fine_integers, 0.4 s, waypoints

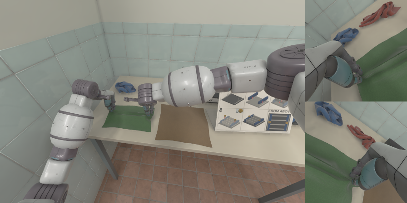R 733 84 57, 0 0 -100, 100 -7 0, 0, tips 19 47 153, 33 60 154, 6 63 154. L 748 329 58, -1 0 -100, -100 6 1, 0, tips 23 -46 154, 34 -64 155, 6 -61 153. Base. Head 6 40. Camera 211 8 589, 76 7 -64, 10 -100 0
73289,8421,5750,-23004,-21349,-19,0,1939,4692,15340,3316,5977,15411,608,6348,15384,74751,32858,5752,21509,-22837,-131,0,2327,-4633,15433,3374,-6402,15550,608,-6075,15321,0,0,0,978,6995

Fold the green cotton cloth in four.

73289,8321,6699,-22968,-21373,16,0,2486,7532,14202,2839,4345,14708,674,5603,14996,74773,32890,6746,21518,-22830,-148,45,2448,-7792,14165,2800,-4212,14636,644,-5420,14950,8,19,0,975,6995
